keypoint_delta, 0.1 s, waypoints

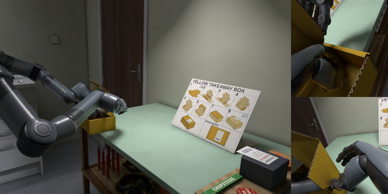R -168 339 1125, -48 59 65, 75 -11 66, 46, tips 17 15 124, 26 77 125, 6 77 124, -15 78 121. L -240 442 1144, 0 100 -2, -100 0 -2, 24, tips 17 -28 123, 25 -68 124, 6 -69 124, -15 -69 121. Base. Camera 1261, 0 23 97, 100 -2 0

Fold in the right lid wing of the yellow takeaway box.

R490500510497500497503500503t501499500i500499500r500500500 L503520500481496499490502500t500503501i501494501m500501502r500500500 B500500500
